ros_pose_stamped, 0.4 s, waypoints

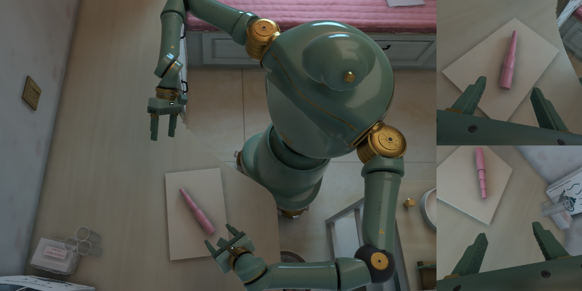R 531 -235 939, 58 51 -63, 74 -1 68, 70. L 593 118 881, -4 -70 -71, -100 6 0, 70. Base. Camera 704 218 1938, -26 -29 -92, -76 64 2
right_pose: {position: {x: 0.5314, y: -0.2347, z: 0.9390}, orientation: {x: 0.569, y: 0.701, z: 0.424, w: 0.073}}
right_gripper: {position: 0.0703}
left_pose: {position: {x: 0.5926, y: 0.1183, z: 0.8809}, orientation: {x: 0.635, y: -0.673, z: 0.261, w: 0.274}}
left_gripper: {position: 0.0697}
base: {forward: 0.0000, left: 0.0000, turn_left: 0.000}

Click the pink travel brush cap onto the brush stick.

finished: true
